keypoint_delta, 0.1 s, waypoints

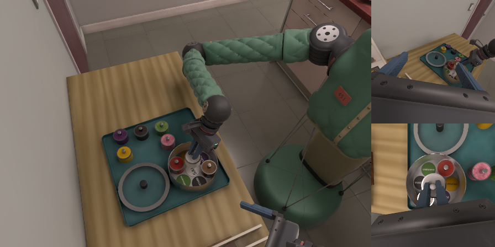R 23 815 439, -34 91 -26, -61 0 80, 14. L 107 610 138, -82 33 46, 50 3 87, 110. Camera 950, 0 82 57, 100 1 0

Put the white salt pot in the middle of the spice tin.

R502534499493499506502499496 L500500500500500500500500500
